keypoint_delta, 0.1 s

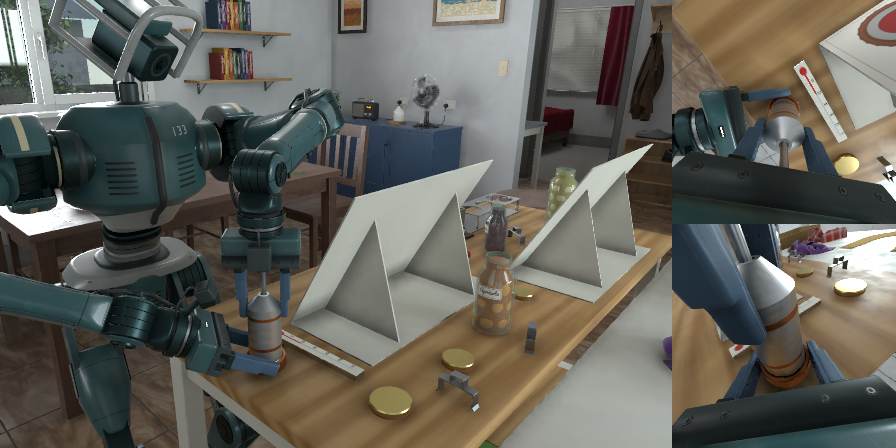R -107 441 692, 85 44 29, 32 0 -95, 61. L -107 358 693, 0 100 0, 100 0 3, 50. Base. Camera 457, 0 31 95, 100 -1 0

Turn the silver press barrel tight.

R500500499500501494496501512 L501501500489500472512500530 B500500500
